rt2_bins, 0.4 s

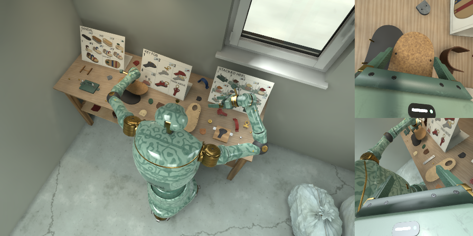R 411 -159 404, -2 85 -52, 88 -23 -41, 110. L 549 608 61, 4 57 -82, 100 -10 -2, 105. Base. Camera -377 -247 1589, 44 19 -88, 38 -93 -1

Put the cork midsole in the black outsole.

0 128 128 128 128 128 128 0 101 139 126 127 128 129 34 128 128 128
